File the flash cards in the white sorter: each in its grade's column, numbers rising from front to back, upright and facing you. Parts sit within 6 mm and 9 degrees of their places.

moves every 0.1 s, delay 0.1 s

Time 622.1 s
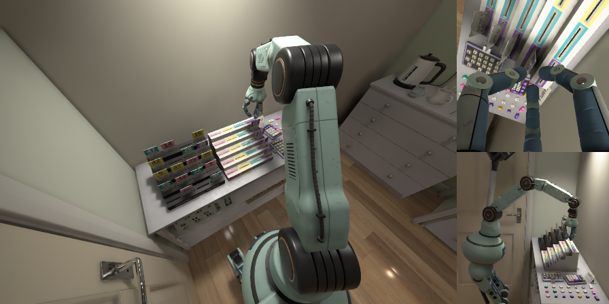C552 R528624405502600496454504588019t500482646i515509646m485509646e535536324 E471552

R457495476
R457501476500499501500
R456504476
R456506475501500501500
R456507476
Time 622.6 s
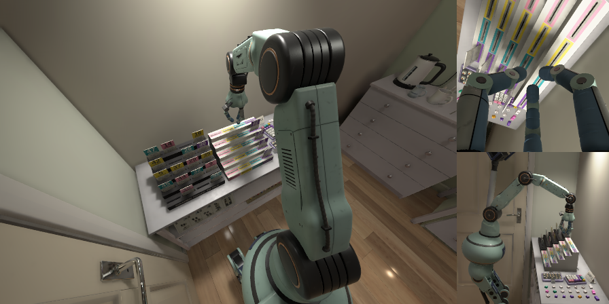C552 R505624392501600497453503588019t500482646i515509646m485509646e526530315 E471552

R456507476
R457508476500499501500
R457508476
R457507476501500501500
R461507478
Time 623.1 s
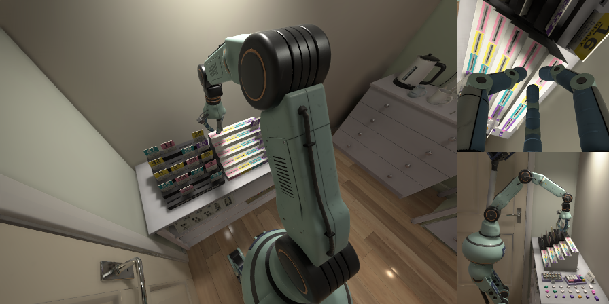C552 R481628378501600499452502588019t500482646i515509646m485509646e518528309 E471552

R467506481501500501500
R475505486
R483503491500499501500
R491502495
hold
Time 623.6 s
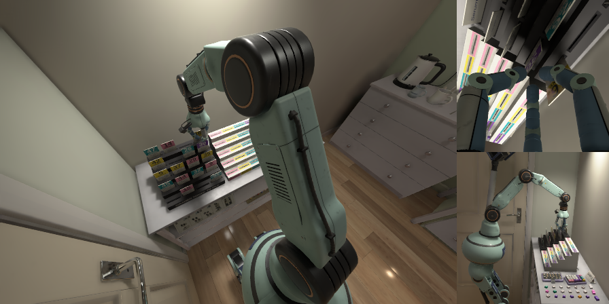C552 R469631371500600500452500588019t500482646i515509646m485509646e513529307 E471552

R500500500
hold
R500501500
R500508500
R500515500501500500500t500504500i496498500m504498500
